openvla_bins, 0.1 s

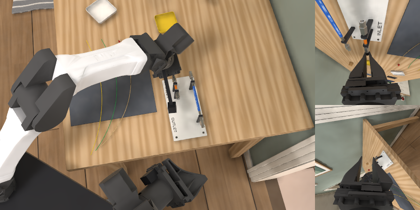R 96 177 723, 65 -45 61, -48 37 79, 30. L 44 -97 930, 18 -16 97, -94 26 21, 8. Camera 912, -1 -33 -94

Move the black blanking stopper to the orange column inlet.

128 128 128 128 128 128 102 128 128 128 131 147 122 11
